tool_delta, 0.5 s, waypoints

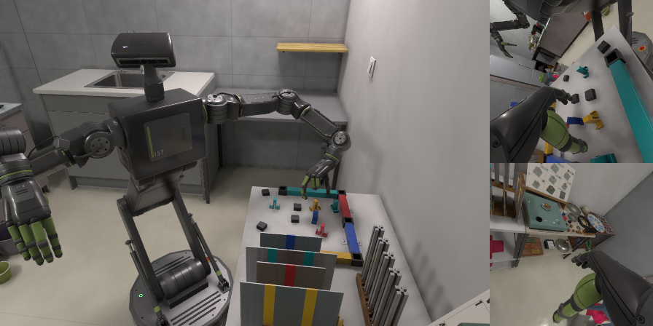R -430 485 511, 0 100 0, 61 0 -80, 96, tips 15 -12 123, 21 106 124, 4 106 125, -13 107 122, -28 104 102. L 278 712 990, 7 94 -34, 96 3 28, 87, tips 15 3 124, 24 -99 126, 6 -100 125, -10 -40 66, -22 -39 60. Base. Camera 793, 0 50 87, 100 0 0

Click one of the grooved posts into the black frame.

R500500500 L442495490502503461460t500480500i500523500m501523500r500500499l500500500 B500500500
